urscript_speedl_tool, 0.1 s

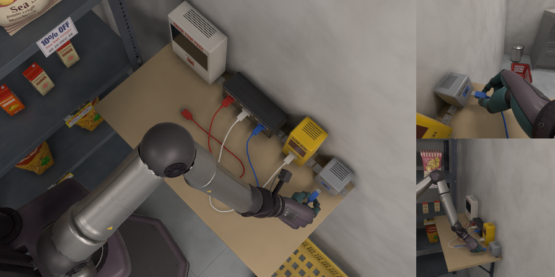R 275 1226 237, 48 73 49, 71 0 -70, 3, tips 17 34 124, 17 59 126, 7 45 63, -10 43 56, -22 42 51. Camera 1275, 0 95 32, 100 0 0

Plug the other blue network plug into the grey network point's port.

speedl(in_tool([-0.003, -0.002, -0.003, -0.03, -0.03, 0.00]), a=5)
rq_move(255)
set_thumb([-0.005, -0.027, 0.006])
set_index([-0.009, 0.025, 0.010])
set_middle([0.000, 0.000, 0.000])
set_ring([0.000, 0.000, 0.000])
set_little([0.000, 0.000, 0.000])
